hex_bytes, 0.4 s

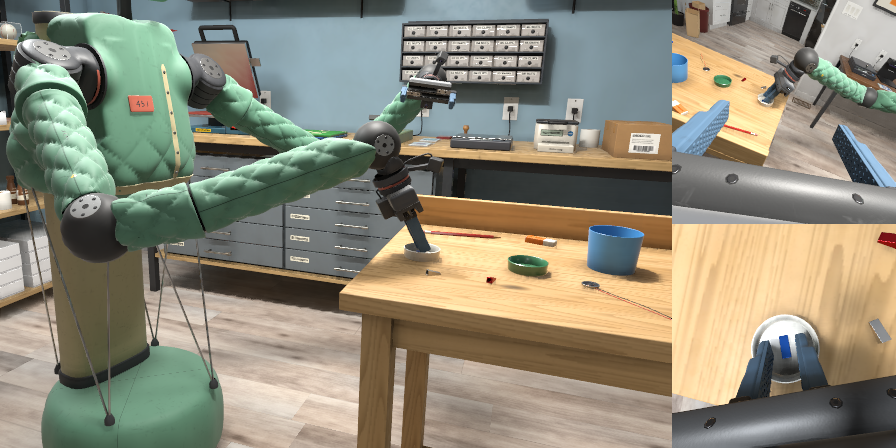R 171 280 992, 45 89 3, 7 0 -100, 25. L 230 19 1387, -19 26 -95, -98 -11 17, 110. Camera 309, 1 24 97, 100 -2 0

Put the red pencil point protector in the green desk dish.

97B8FF67594E817572C668028047FC800800800000
